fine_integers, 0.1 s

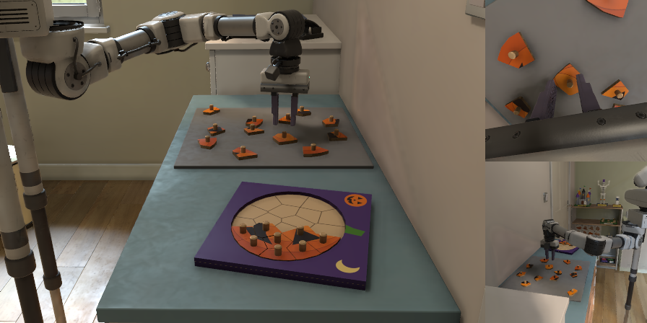R 744 -64 850, 0 -1 -100, -89 46 0, 31. Base. Camera 342 -1174 1229, 24 89 -38, 96 -26 -1
74440,-6360,85012,16357,-26754,48,3146,0,0,0

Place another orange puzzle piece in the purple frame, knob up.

75204,-4634,83872,16112,-26912,16,3146,-19,7,-1
